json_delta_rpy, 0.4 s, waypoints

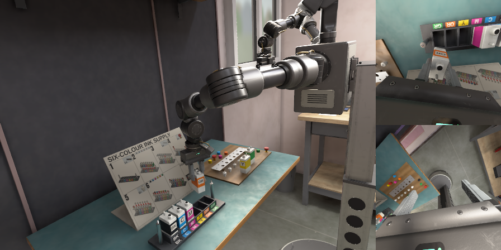R 421 -279 431, 0 0 -100, -42 -91 0, 110. L 402 537 134, 0 -1 -100, 40 92 -1, 33. Base. Camera -133 1209 606, 61 -74 -28, -78 -61 -10

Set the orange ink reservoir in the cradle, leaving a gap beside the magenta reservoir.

{"right": {"position": {"x": -0.6, "y": -0.5, "z": 0.3}}, "left": {"position": {"x": -39.4, "y": 48.6, "z": -17.9}, "rotation": {"roll": 0.2, "pitch": -0.2, "yaw": 18.5}, "grip": 0.25}, "base": {"forward": 0.2, "left": 0.0, "turn_left": 0.0}}
